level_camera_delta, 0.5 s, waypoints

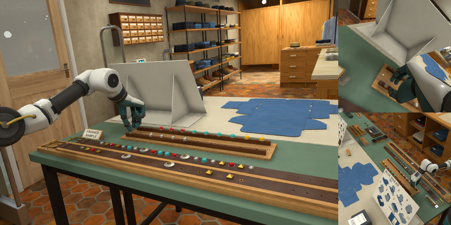R -165 291 907, 2 100 3, 51 -4 86, 17, tips 15 31 124, 24 63 126, 6 63 125, -10 41 66, -22 39 59. Base. Camera 343, -3 27 96, 100 10 0

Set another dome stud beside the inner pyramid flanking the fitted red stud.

R489513507500500500501t500500500i501500500m500500500r500500500l500500500 B500500500
